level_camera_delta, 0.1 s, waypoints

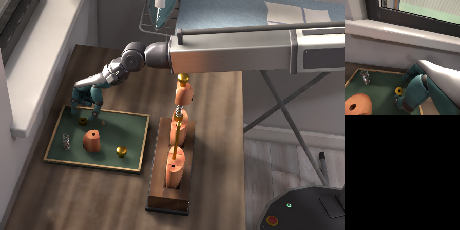R -170 1006 1038, -16 90 -41, -92 2 40, 22, tips 15 19 122, 15 76 123, 6 36 87, -9 31 79, -18 32 71. Base. Camera 1053, 6 69 72, 100 -9 0

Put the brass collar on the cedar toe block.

R500504501500501500501t501500500i500500500r500500499l500500501 B500500500
